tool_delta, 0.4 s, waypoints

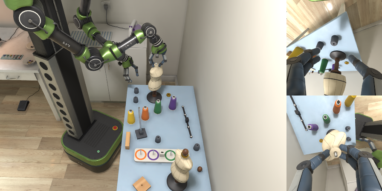R 87 888 1079, -7 100 -4, -99 -6 10, 20, tips 0 -18 145, 12 21 147, -12 18 146. L -68 1075 1163, 33 88 -35, 59 10 80, 71, tips 0 45 146, 12 -44 147, -12 -43 147. Base. Camera 1977, 0 74 68, 100 0 0

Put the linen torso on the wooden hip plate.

R500499508500500500485t500516494i500485494m500485494 L500500500500500500501t500500500i500500500m500500500 B500500500
